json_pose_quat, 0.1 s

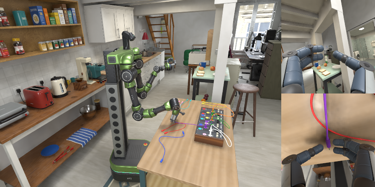R 470 -186 20, -11 10 -99, -47 -88 -4, 21, tips 0 -20 130, 12 19 130, -12 19 130. L 500 472 448, 69 52 51, 69 -69 -22, 21, tips 0 20 130, 12 -18 131, -12 -18 131. Base. Camera 353 -1549 877, -12 91 -39, 99 11 -5
{"right": {"position": [0.470, -0.186, 0.020], "rotation": [0.036, -0.967, 0.243, 0.064], "gripper": 0.021, "thumb": [0.000, -0.020, 0.130], "index": [0.012, 0.019, 0.130], "middle": [-0.012, 0.019, 0.130]}, "left": {"position": [0.500, 0.472, 0.448], "rotation": [0.379, -0.487, -0.096, -0.781], "gripper": 0.021, "thumb": [0.000, 0.020, 0.130], "index": [0.012, -0.018, 0.131], "middle": [-0.012, -0.018, 0.131]}, "base": [0.000, 0.000, 0.000]}

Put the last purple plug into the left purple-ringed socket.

{"right": {"position": [0.469, -0.185, 0.012], "rotation": [0.039, -0.971, 0.226, 0.064]}, "left": {"position": [0.500, 0.473, 0.448], "rotation": [0.379, -0.488, -0.097, -0.781], "middle": [-0.012, -0.019, 0.131]}}
